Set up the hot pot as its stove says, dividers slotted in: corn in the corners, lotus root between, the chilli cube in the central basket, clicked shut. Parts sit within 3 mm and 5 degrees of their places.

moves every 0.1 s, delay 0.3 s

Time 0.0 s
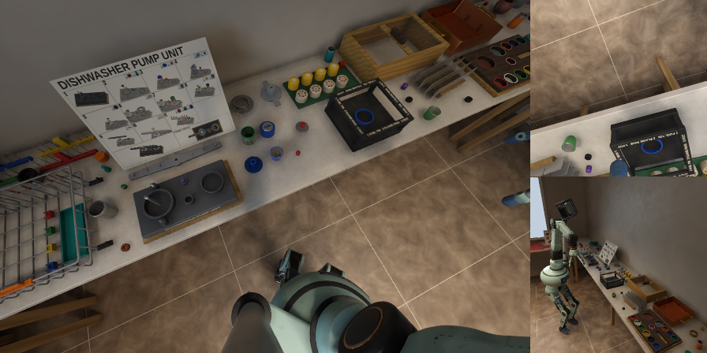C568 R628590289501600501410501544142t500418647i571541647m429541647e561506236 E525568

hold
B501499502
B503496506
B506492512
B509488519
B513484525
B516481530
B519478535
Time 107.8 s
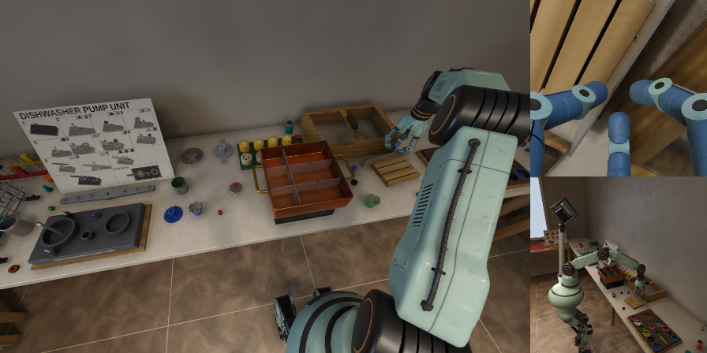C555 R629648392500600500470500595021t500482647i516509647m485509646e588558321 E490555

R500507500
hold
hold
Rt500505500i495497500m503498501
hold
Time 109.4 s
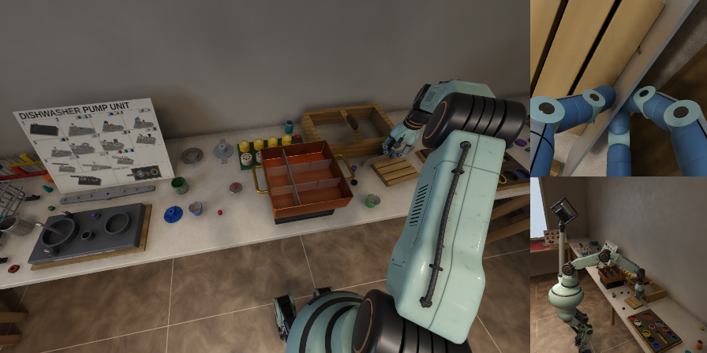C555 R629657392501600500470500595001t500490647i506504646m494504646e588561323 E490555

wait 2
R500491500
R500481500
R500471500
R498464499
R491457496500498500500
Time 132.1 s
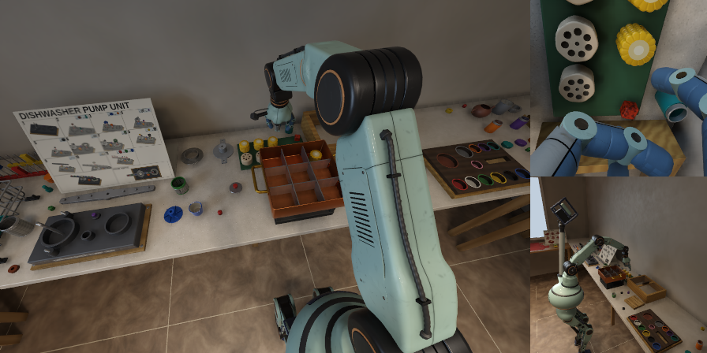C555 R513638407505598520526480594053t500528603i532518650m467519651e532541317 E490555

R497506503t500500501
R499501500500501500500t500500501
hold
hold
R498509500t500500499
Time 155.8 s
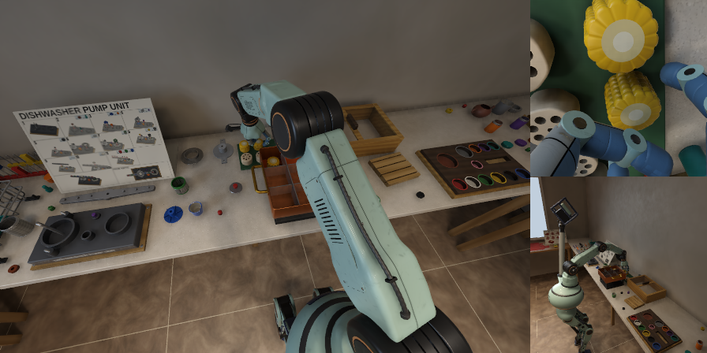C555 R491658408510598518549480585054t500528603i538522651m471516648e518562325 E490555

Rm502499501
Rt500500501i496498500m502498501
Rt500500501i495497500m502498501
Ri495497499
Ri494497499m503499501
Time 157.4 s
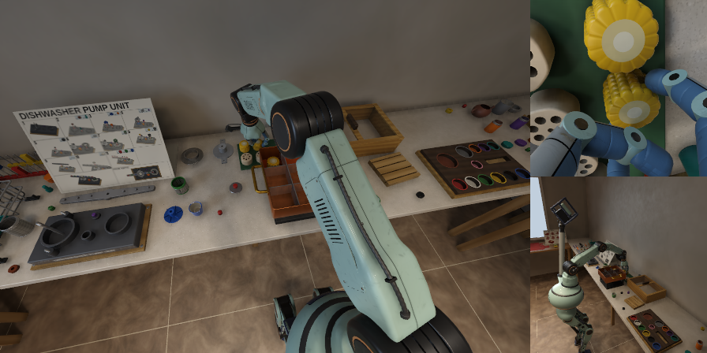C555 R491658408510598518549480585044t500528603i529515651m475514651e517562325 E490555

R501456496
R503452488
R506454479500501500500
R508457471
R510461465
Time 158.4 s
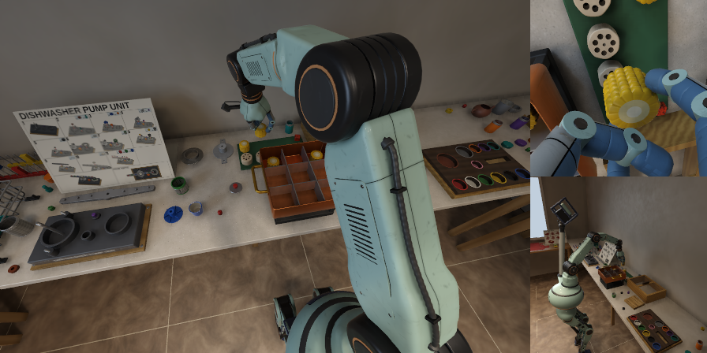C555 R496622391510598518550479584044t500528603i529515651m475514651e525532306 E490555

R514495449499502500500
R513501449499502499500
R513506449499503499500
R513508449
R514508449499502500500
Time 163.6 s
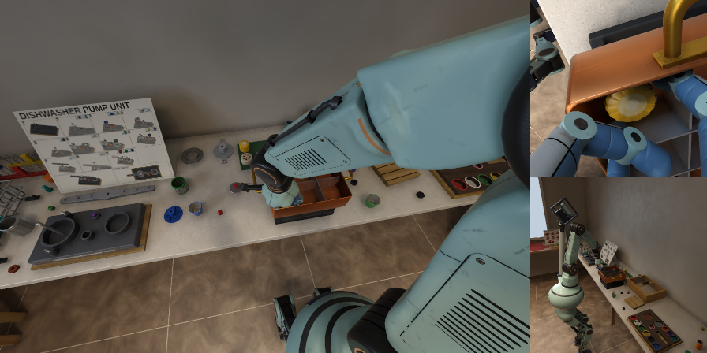C555 R512635326512598517556479580049t500528603i533518652m473516651e541509270 E490555

hold
R501493501
R500486501
R500480500
R500477499m499500500
R500480500
R500485500
R500492500m499500500
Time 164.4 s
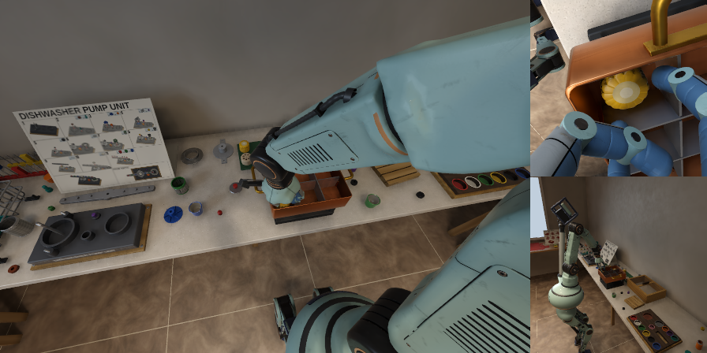C555 R512630326511598517556479580049t500528603i533518652m473516651e543508266 E490555

hold
hold
hold
R500500500 B501502500
B502505500
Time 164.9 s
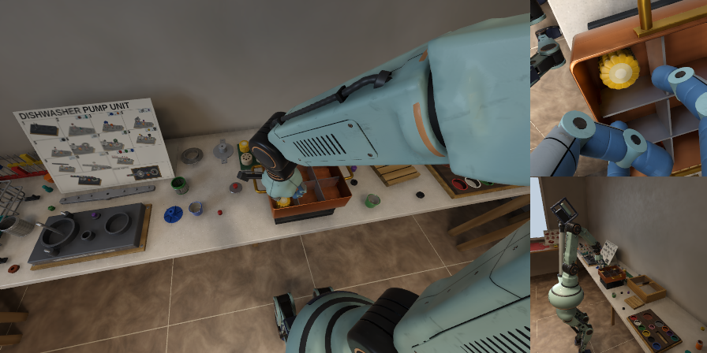C555 R512623326511598517556479580050t500528603i533519652m472516651e546507262 E490555

B504510500
B506514500
B507518500
B508521500
B509524501
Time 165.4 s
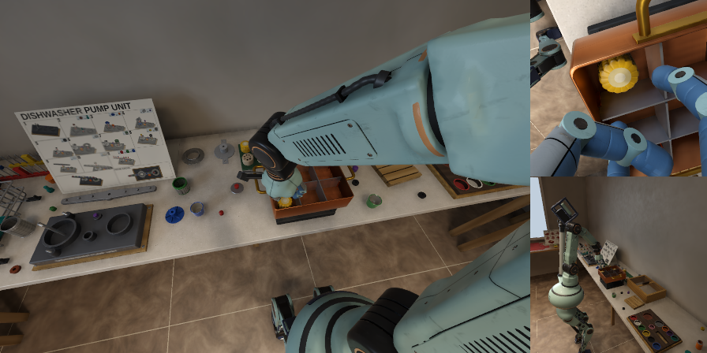C555 R512623326511598517556480580050t500528603i533519652m472516651e546507262 E490555

B511527501
B512530500
B513532500
B513534501
B514536501
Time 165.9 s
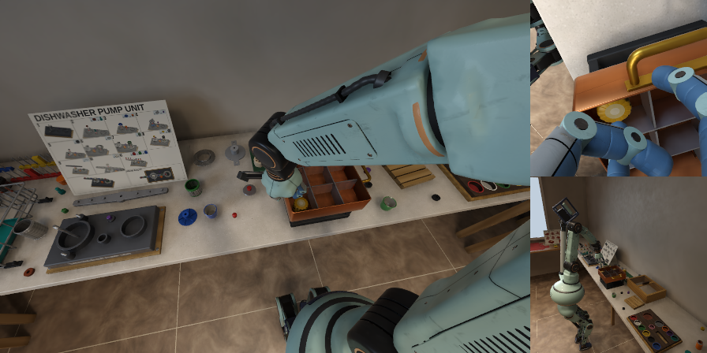C555 R512623326511598517556479580050t500528603i533519652m472516651e546507262 E490555

B514537500
B515538500
B515538501
B515538501
B514537500
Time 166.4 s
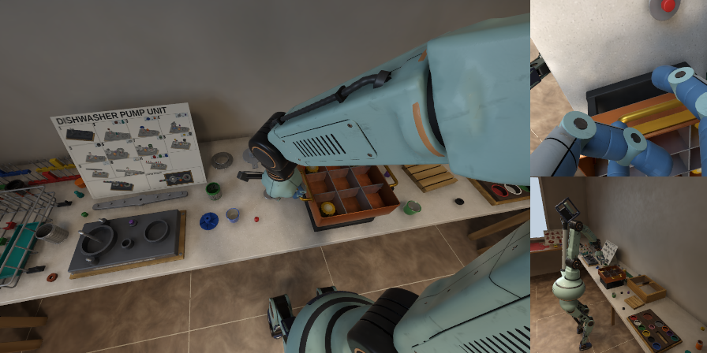C555 R512623326511598517556479580050t500528603i533519652m472516651e546507262 E490555

B514536500
B514535501
B513533501
B512531500
B511528500
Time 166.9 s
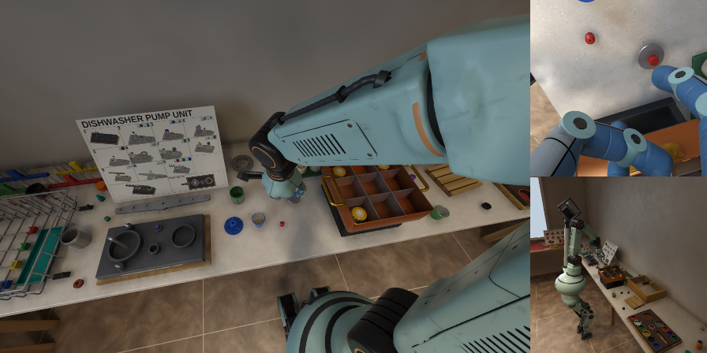C555 R512623326512598517556479580050t500528603i533519652m472516651e546507262 E490555

B510525500
B509522500
B507519500
B506515501
B505511501
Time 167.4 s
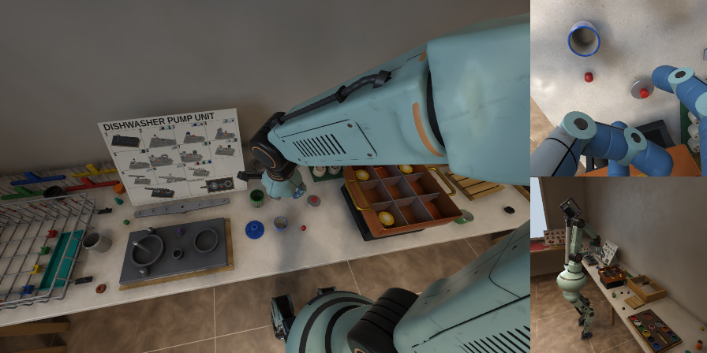C555 R512623326512598517556479580050t500528603i533519652m472516651e546507262 E490555

B503507500
hold
hold
hold
hold
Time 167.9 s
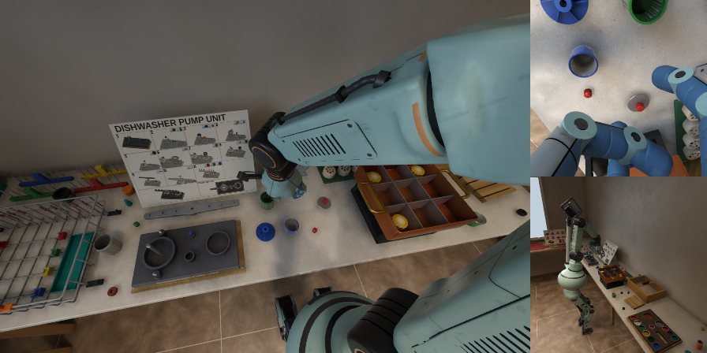C555 R512623326512598517556479580050t500528603i533519652m472516651e546507262 E490555

hold
hold
hold
hold
R507503509500498500500t500500499m498501499
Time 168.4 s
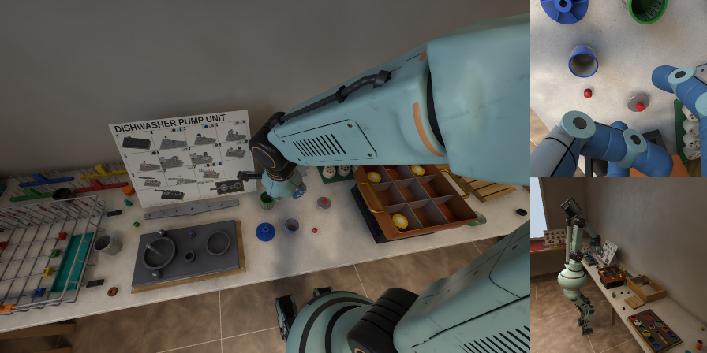C555 R512623326512598517556479580050t500528603i533519652m472516651e546507262 E490555

R515507520500496500500
R523512530500493500500
R529514537500489500500m498502499
R532515541500486500500t500500501m498502499
R532515542501484500500m498501499
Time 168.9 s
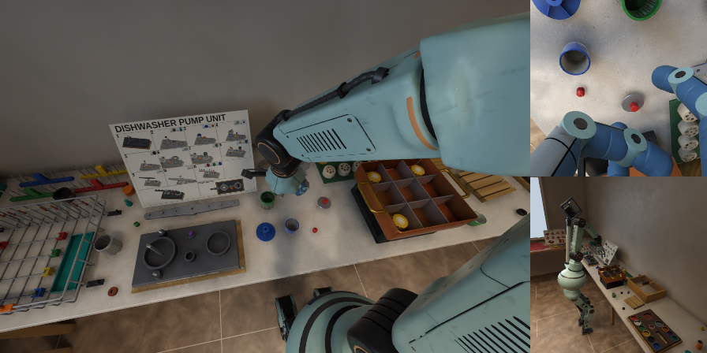C555 R516625330511598517554480582051t500528602i533519652m471517651e545507264 E490555

R533516542501482500500t500500499m497501499
R533516543501481500500t500500499
R532515543501481500500m498501499
R532515543501481500500t500500501
R533516543501481500500m500500499
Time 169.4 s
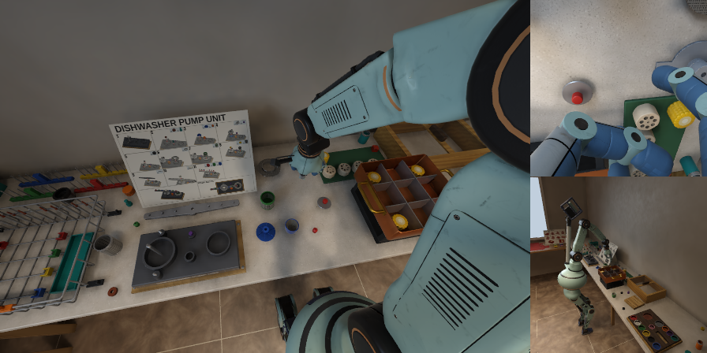C555 R533633351506598519530480593053t500528602i534519652m468518649e544512278 E490555

R533516542501483500500m501499499
R531515541501486500500
R529514538501488500500t500500499m502499499
R523511529501492499500
R515507519501496499500
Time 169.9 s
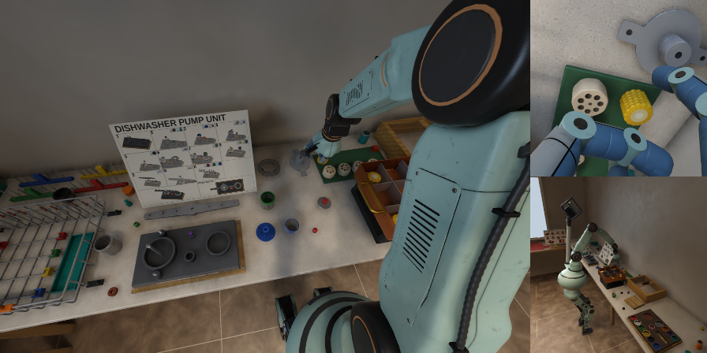C555 R551641375499598520497480598054t500528603i534519652m467519648e549522298 E490555

R507503510501498500500t500500501
Rt500500501
hold
hold
R500509499t500500499
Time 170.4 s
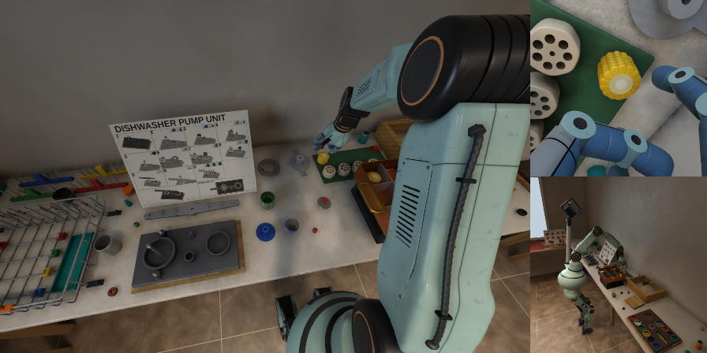C555 R561646388496598520484479596053t500528602i534519652m469518647e555530309 E490555

R501519498500501499500
R501522498
R501520499500500500500t500500501
R500516500t500500501
R500512500
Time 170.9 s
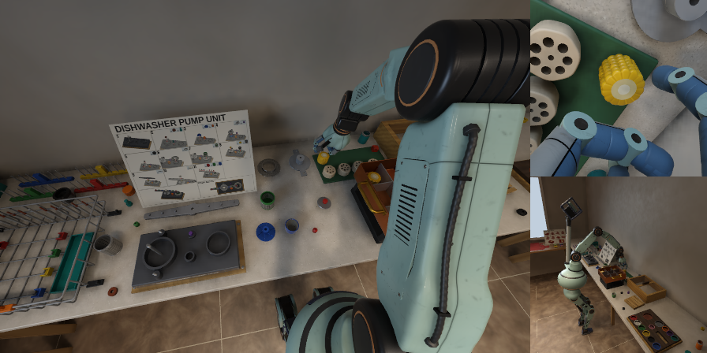C555 R562651388497598521484479597053t500528602i534519652m469518647e555532311 E490555

R500506500
R500502500t500500499
hold
hold
Rt500500501i494497499m502499501
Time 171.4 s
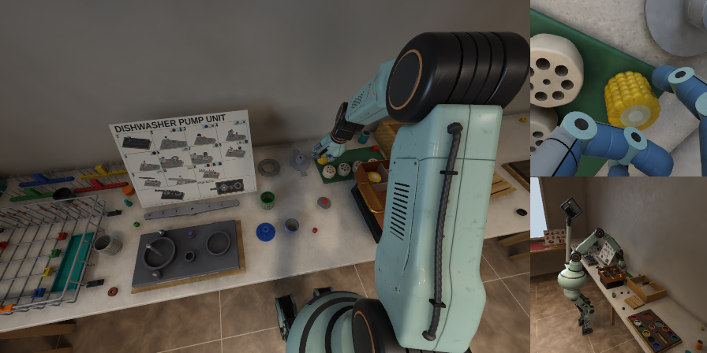C555 R562658388497598520484479597053t500528603i534519652m469518647e555536314 E490555

R500500500t500500501
Ri493497499m502499501
Ri494497499m503499501
Rt500500499i495497499
Ri494497499m503499501
hold
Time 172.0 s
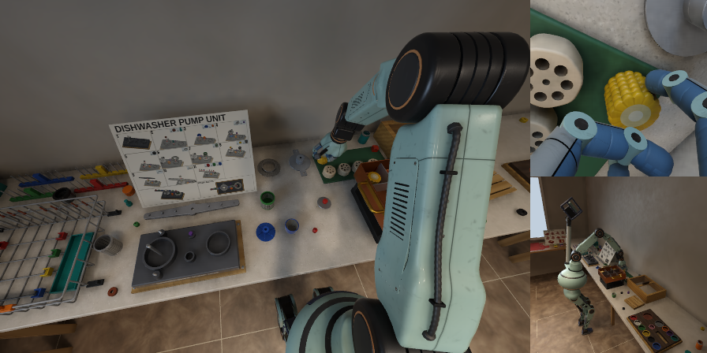C555 R562658388497598521484479597047t500528603i528516651m470517648e555536314 E490555

Rt500500501m503499501
Ri495499499
hold
Rm503499501
hold
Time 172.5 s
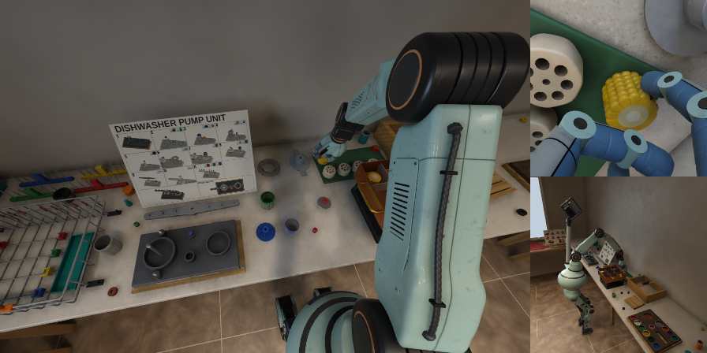C555 R562658388497598521484479596045t500528602i525513651m470517650e555536314 E490555

R500499500
R500489500
R500477500
R501464499
R504455497
R513453489500498500500
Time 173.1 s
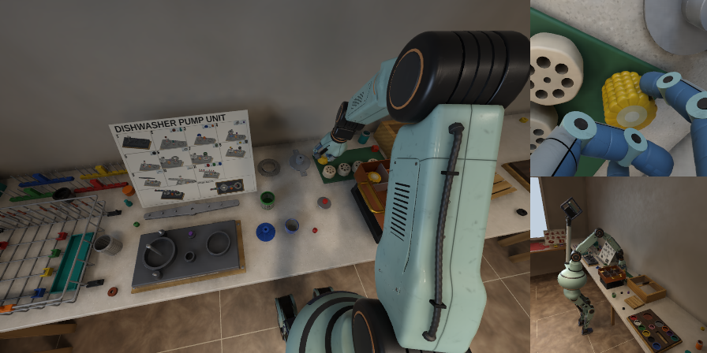C555 R562656388497598521484479596045t500529603i525513651m469517652e555535313 E490555

R521455481499496500500
R527460475499495500500
R531465471500493500500
R533469470500491500500
R535470468499490500500
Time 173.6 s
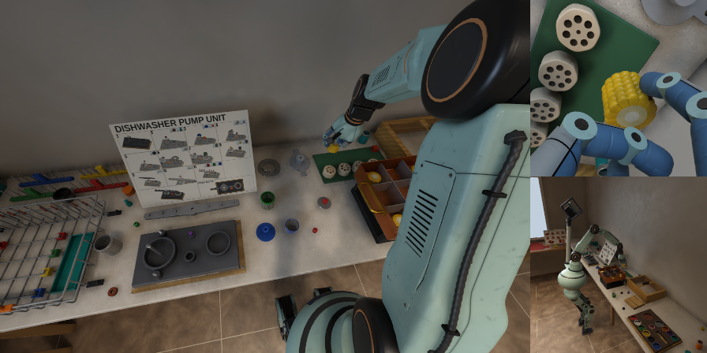C555 R567634383496598521481479596045t500528603i525513651m469517652e556523300 E490555

R537475467499488500500
R538481466500487500500
R540488464500486500500
R541493463499485500500
R541499463499484500500
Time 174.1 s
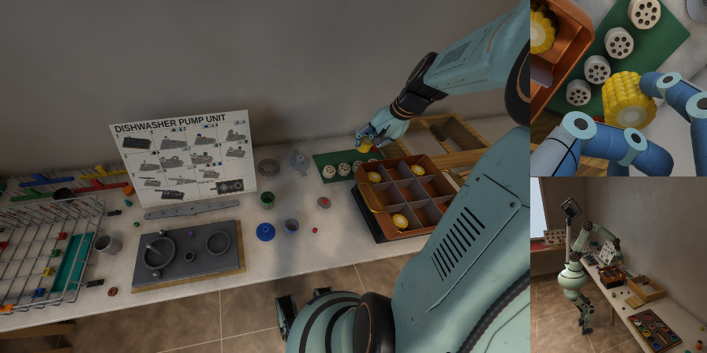C555 R585617366493598520465479591045t500528603i525513651m469517652e559514284 E490555

R542503463499484500500
R541506463500485500500
R541507463500486500500
R541508463499487499500
R542507464499488499500
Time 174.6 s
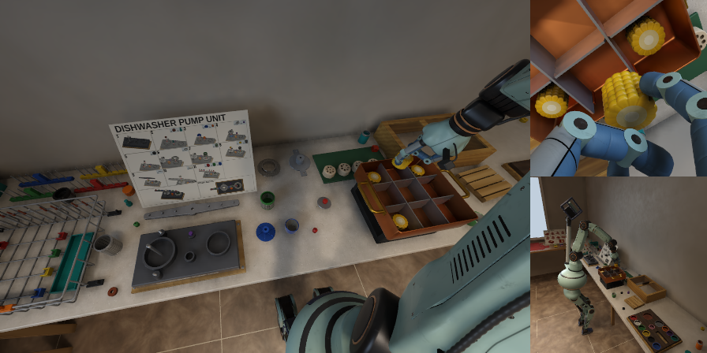C555 R607613345487598517441479578045t500529603i525513651m469517652e564512277 E490555

R540507465500490499500
R536507467500491500500
R528505474499494500500
R520503483499497499500
R510502491
